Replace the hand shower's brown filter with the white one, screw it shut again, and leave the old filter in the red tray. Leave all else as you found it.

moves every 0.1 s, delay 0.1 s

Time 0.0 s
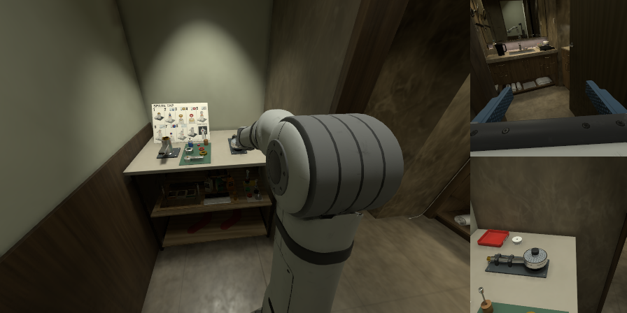C530 R567558364598507481481500402110e521524288

hold
B502500500
B506500500
B512500500
B518500500
B524500500
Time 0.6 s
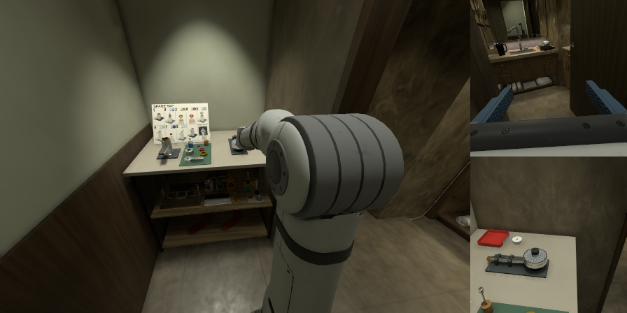C530 R567558364598507481481500402110e522524287

B529500500
B535500500
B540500500
B545500500
B548500500
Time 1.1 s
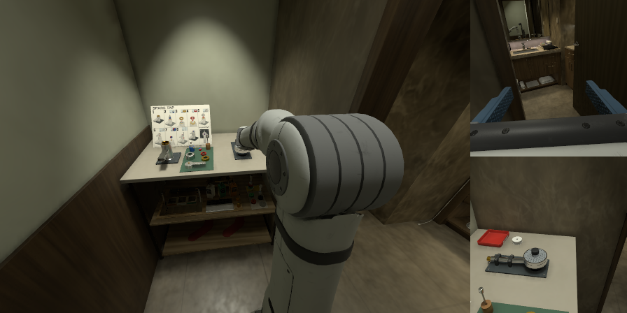C530 R567558364598507481481500402110e522524286

B551500500
B554500500
B557500500
B558500500
B558500500
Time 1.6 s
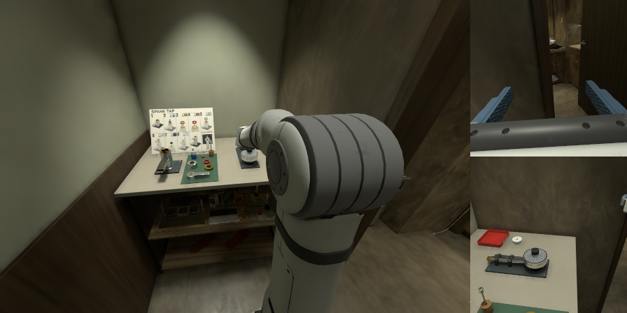C530 R567558364598507481481500402110e522524285

B558500499
B557500499
B556500499
B554500499
B551500499
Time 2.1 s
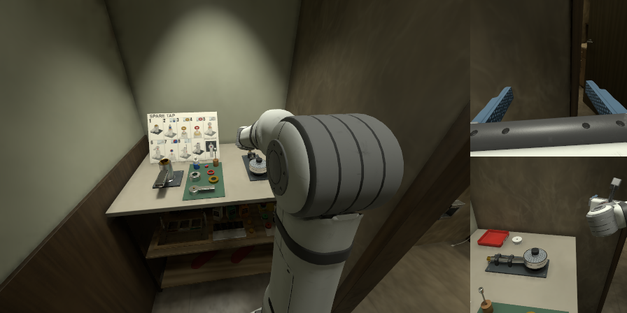C530 R567558364598507481481500402110e522524285

B547500499
B544500499
B539500499
B534500499
B529500499
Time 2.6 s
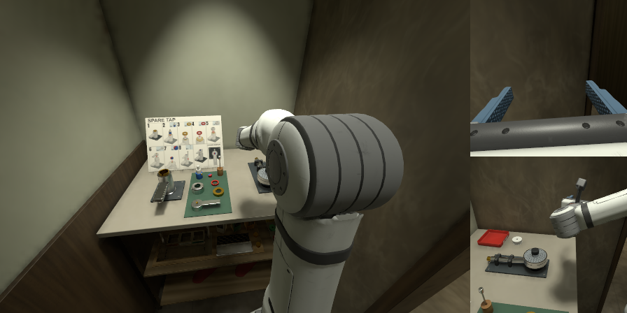C530 R567559364598507481481500402110e522524286

B523500499
B517500499
B511500499
hold
hold
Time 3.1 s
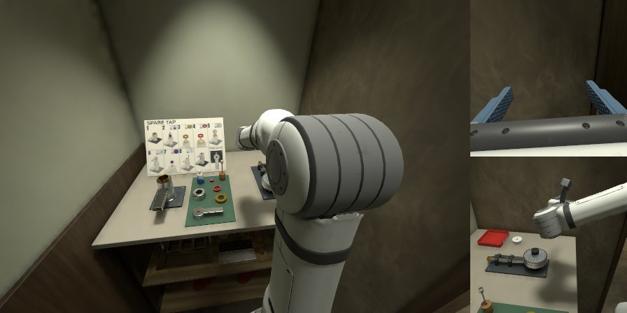C530 R567558364598507481481500402110e522524287

hold
R499500502503501502460 B500500500
R498501504505502503460
R497501505508503505460
R496501506511504507460
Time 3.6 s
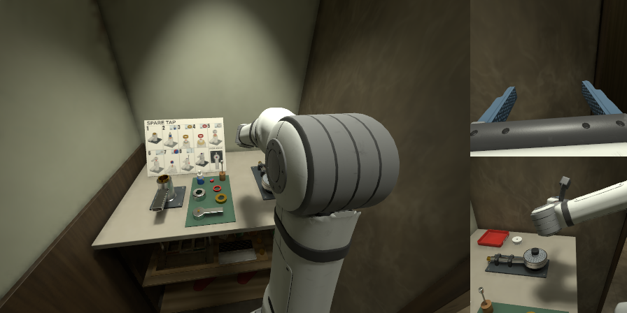C530 R567559365597511480479504402094e521525289

R495501508513505509460
R495502510515507509467
R494502510516507510500
R494502510516507510500
R493501510515508510500
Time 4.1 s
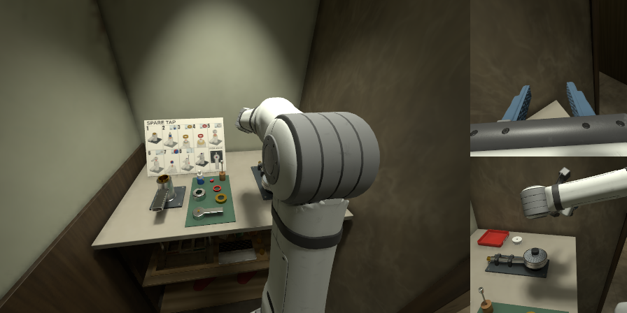C530 R564559370591532475467524409049e521525293

R493501511515508510500
R493502511515508510500
R493501510515509510500
R493501512514509510500
R493501512514509510500
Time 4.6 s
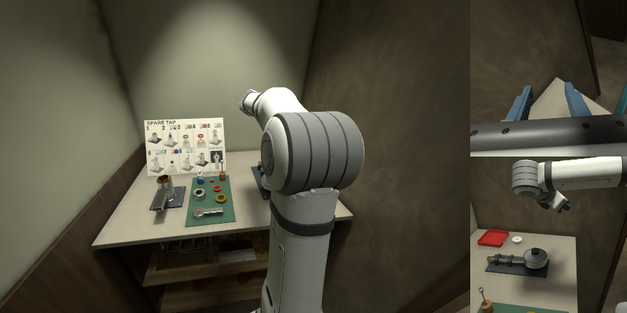C530 R561560375579555474448540424047e521526297

R493501512514510510500
R493501512514510511500
R492501512514510511500
R492500512513510511500
R492500513512511511500
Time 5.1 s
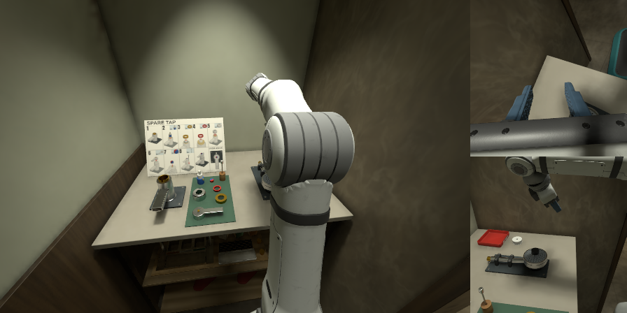C530 R557561382562575478428544446047e522527302

R491501514512511511500
R491500513512512511500
R491499513511512512500
R491499514511512512500
R491500514510512512500
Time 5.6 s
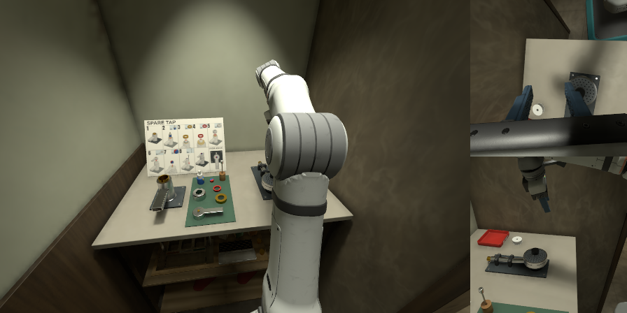C530 R552561389541590484411536472047e524529307

R491500514510512512500
R491499515509512513500
R490498515508512513500
R490498515507513513500
R491498514507512513500
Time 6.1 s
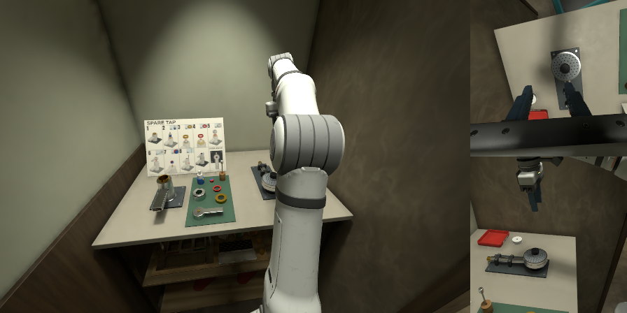C530 R547560397517598494401517498047e527531312

R493499512506510512500
R494499509504508509500
R495499506502505506500
hold
R500500501500501501500
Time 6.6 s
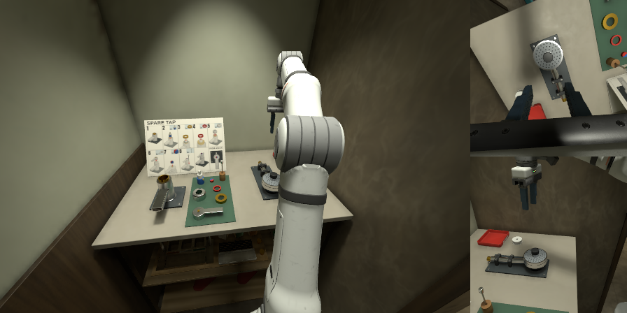C530 R544560402500600500401500513047e530532315

R500500500
hold
R500501499500501500500
R500508499500508500500
R500516499500516500500
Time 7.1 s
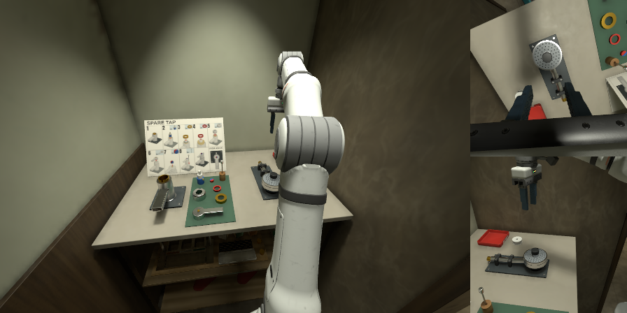C530 R544560402500600500401500516047e530532315

R500525497500520499500
R500532496500520499500
R500538495500520500500
R500541495500521500500
R500542495500521500500
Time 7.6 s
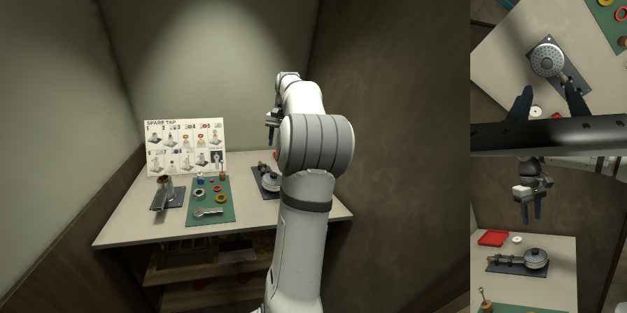C530 R544576400500600500413500549047e529530309

R500542496500520500500
R500541497500520500500
R500540498500520500500
R500536499500520499500
R501532499500520499500
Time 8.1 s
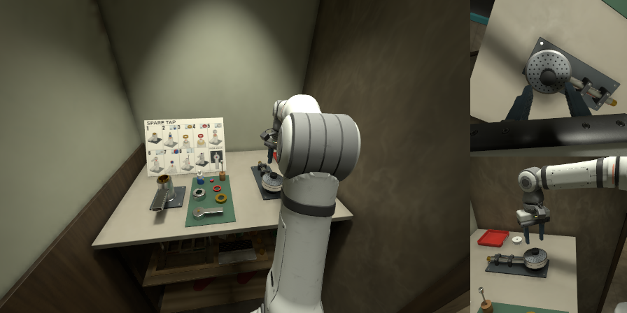C530 R544598398500600500436500577047e529529307

R500527500500520500500
R500522500500521500500
R500516500500521500500
R500510499500522500500
R500504499499534500500
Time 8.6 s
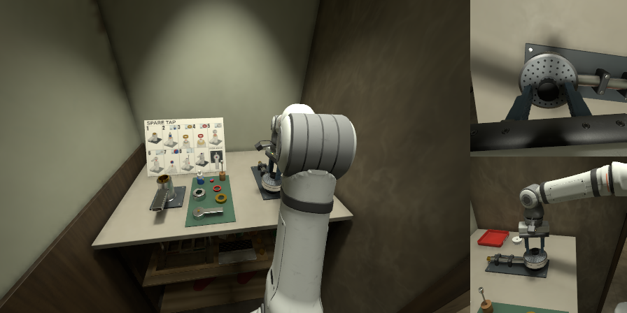C530 R544610398500600500469500595047e529530309

R500501500499548499500
R500500501500556499500
R500500500500557499500
R500499500500557500500
R500499500499557500500
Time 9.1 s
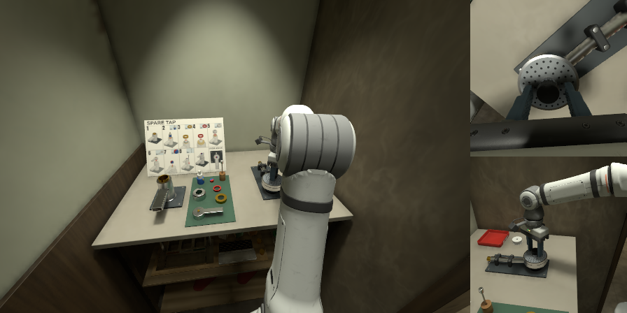C530 R544611398500600500555500584047e529530309

R500499500499557499500
R500500500499554499500
R500500500500537499500
R500500500500519500500
hold
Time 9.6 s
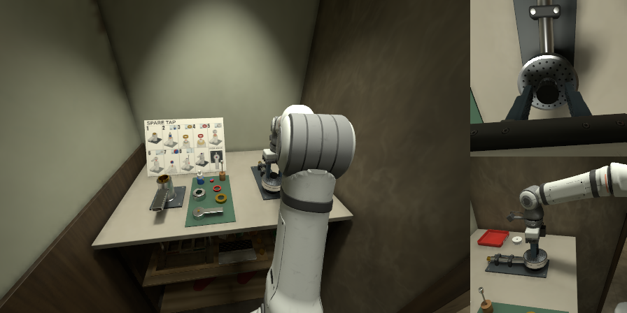C530 R544611398500600500599500514047e529530309

hold
hold
R500500500500500500460
R500500500500500500460
R500500500500500500460
R500500500500500500460
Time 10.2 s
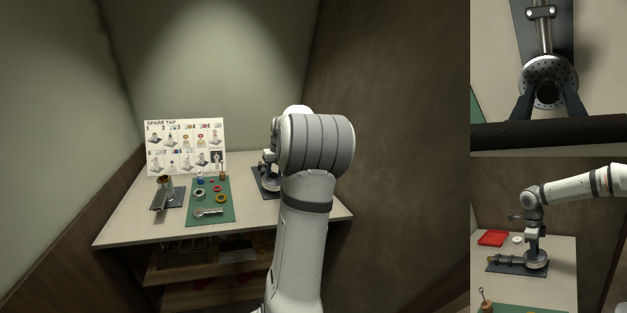C530 R544611398500600500599500511037e529530309

hold
hold
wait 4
R501500500500477500500
R501500500501454500500
R501499500501443500500
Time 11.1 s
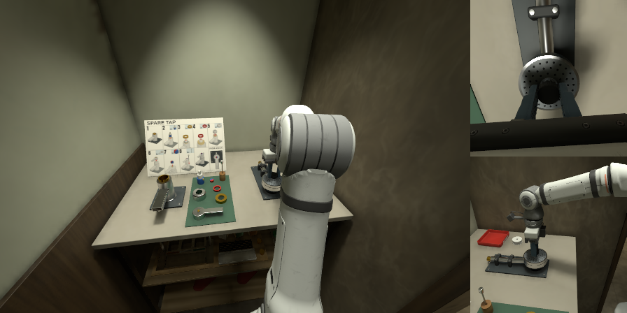C530 R544611398500600500597500522030e529530309

R501499500501443501500
R501499500501442501500
R502499500501442501500
R502499500501442501500
R502499500501442500500
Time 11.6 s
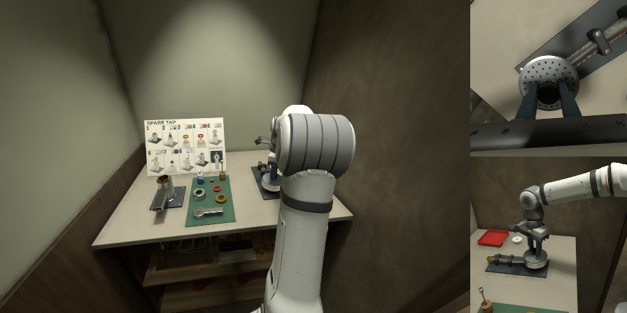C530 R544611398500600500532500595030e529530309

R502499500501442500500
R502499500501442500500
R501499500501443501500
R501499500501443501500
R501499500502442502500
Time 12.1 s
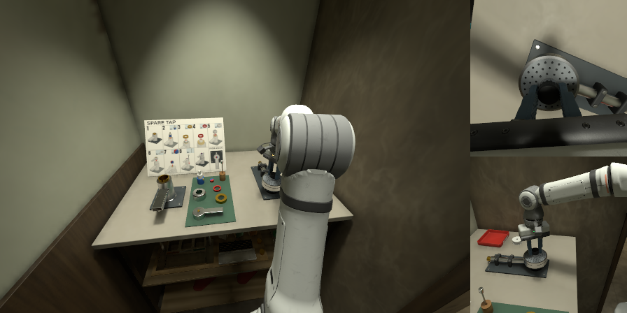C530 R544611398501600499435501576030e529530309

R501499500502442502500
R501499500501442502500
R501499500501442502500
R500499500501442502500
R500499500500442502500
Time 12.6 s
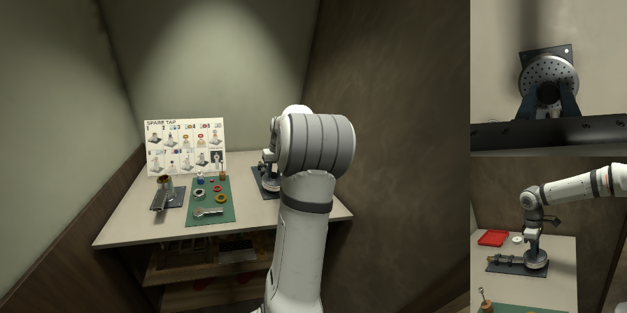C530 R544611398501600500401501483030e529530309

R500499500500442502500
R500499500500443502500
R500499499500443502500
R500499499500443501500
R500499499500443501500
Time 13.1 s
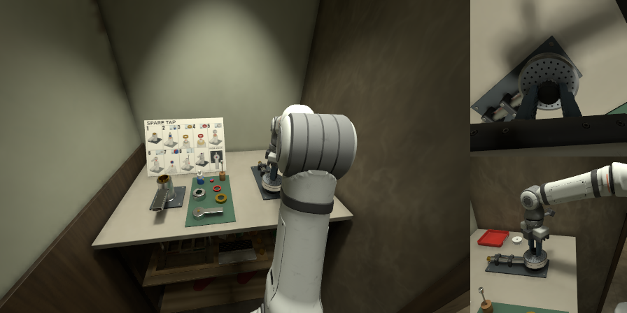C530 R544611398500600501464501407030e529530308

R500499499500443501500
R500499499500442501500
R500499498500442500500
R500499498501443501500
R500499498501447501511
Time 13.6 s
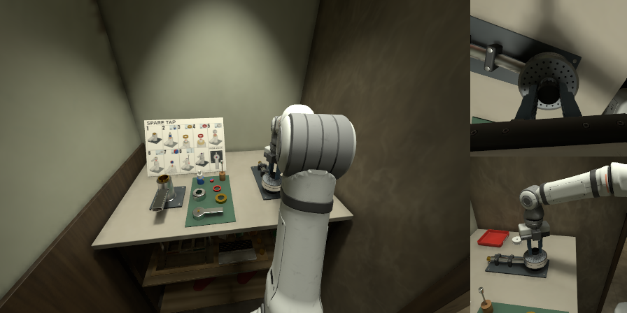C530 R544610398500600500562500421030e529530309

R500499498500469501500
R500499498500497501500
R500499498500526500500
R500500500500547500500
R500500500500556500500
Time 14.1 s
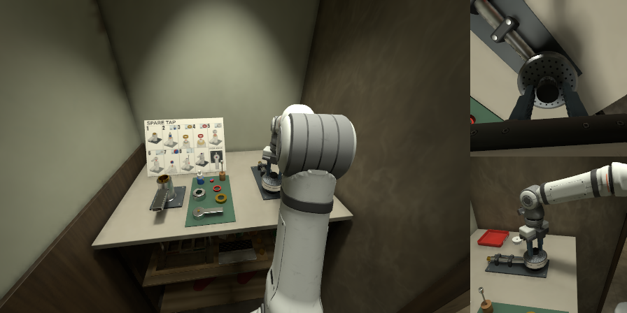C530 R544610398500600500583500445041e529530309

R500500500500558499500
R500499500499558499500
R499500500499558499500
R500500500499558500500
R500500500500558499500
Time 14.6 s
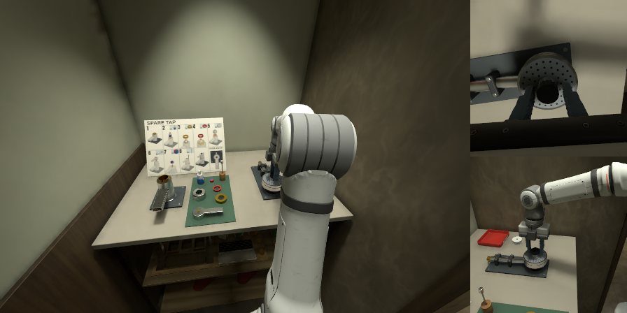C530 R544610398500600500495500400041e529530308

R500499500499558499500
R500499500499557499500
R500500500500557500500
R500500500500558500500
R500499500499558500500
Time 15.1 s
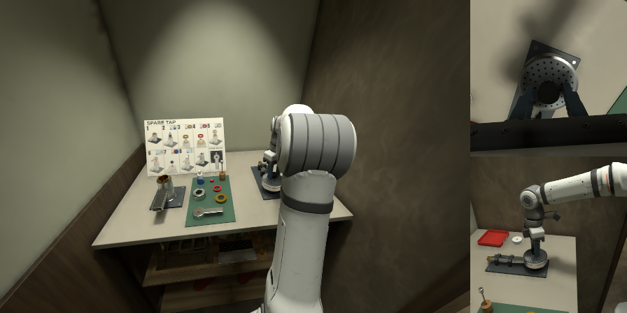C530 R544610398500600500412500453041e529530308

R500500500499558499500
R500500500499558499500
R500499500499558499500
R500500500500558500500
R500500500500558499500
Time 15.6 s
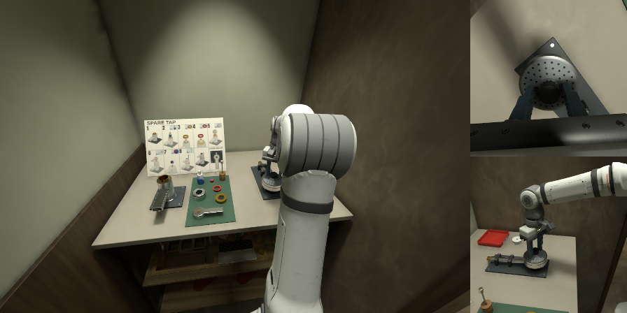C530 R544610398500600500415500553041e529530309

R500499499499558499500
R500500500499558500500
R500500500500558500500
R500499500500558499500
R500499500499557499500
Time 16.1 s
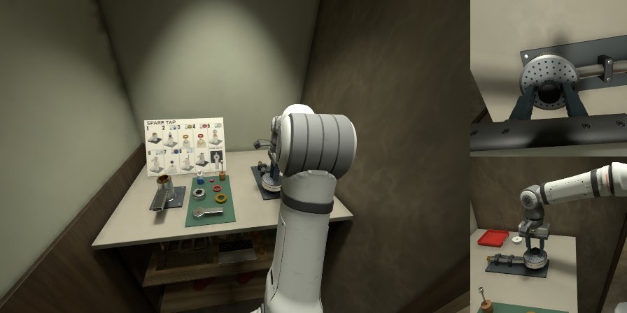C530 R544610398500600500504500600041e529530308

R500500500499553499460
R500500500500531500500
R500500500500503500500
R500500500500474500500
R499500499500453501500
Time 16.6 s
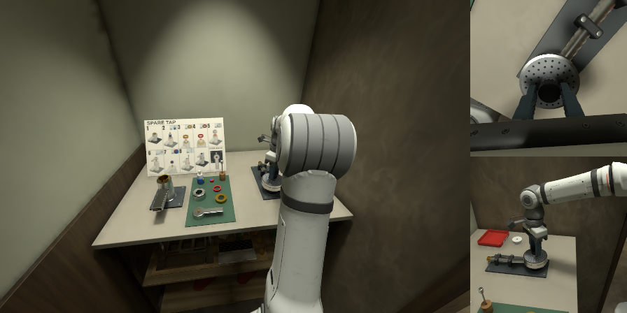C530 R544610398500600500564500577032e529530309

R499500499501443501500
R499500499501442501500
R499500499500442501500
R499500499500441501500
R499500498501441501500
